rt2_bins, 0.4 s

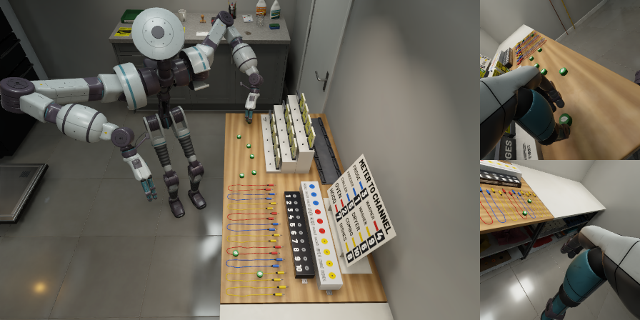R 578 -308 1097, 0 0 -100, 100 0 0, 119, tips 21 -14 152, 30 130 154, 6 130 155. L 173 498 894, 4 -2 -100, -77 64 -5, 36, tips 21 -29 153, 30 -86 155, 6 -87 155. Base. Camera 1521 -386 2194, -58 35 -73, 51 86 1

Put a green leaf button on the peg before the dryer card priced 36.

0 128 128 128 128 128 128 0 128 128 128 128 128 128 128 128 128 128 127 112 128 128 128 203 128 123 128 128 134 128 128 134 128 128 128 128
